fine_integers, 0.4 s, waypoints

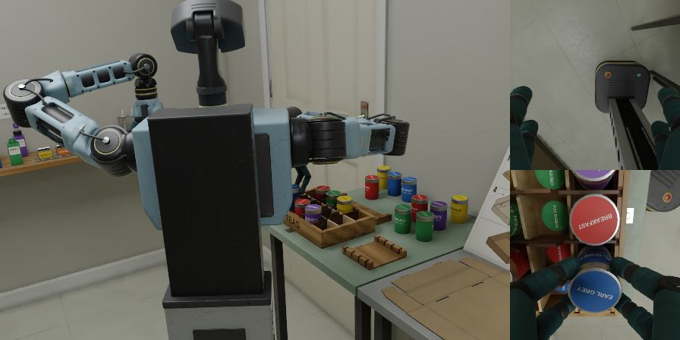R 435 -164 104, 0 0 -100, -50 86 0, 26, tips 19 -21 130, 19 21 130, -19 22 130, -19 -22 130. L 346 223 293, 0 0 -100, 0 -100 0, 112, tips 19 66 131, 19 -66 131, -19 -66 131, -19 66 131. Base. Camera -1002 -151 649, 95 6 -31, 5 -100 -7
43532,-16367,10368,8202,-30295,-28,2615,1887,-2124,13013,1857,2111,13047,-1857,2175,13044,-1857,-2179,13049,34571,22264,29270,31411,6,-32,11170,1857,6611,13104,1857,-6608,13104,-1857,-6608,13104,-1857,6613,13101,0,0,0

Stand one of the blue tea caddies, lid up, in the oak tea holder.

43546,-16412,7432,8199,-30317,-19,1144,1842,-1972,13012,1907,1900,12989,-1807,1874,12945,-1807,-1886,12954,34576,22256,29269,31415,6,-16,11170,1857,6611,13104,1857,-6608,13104,-1857,-6608,13104,-1857,6613,13101,6,9,0
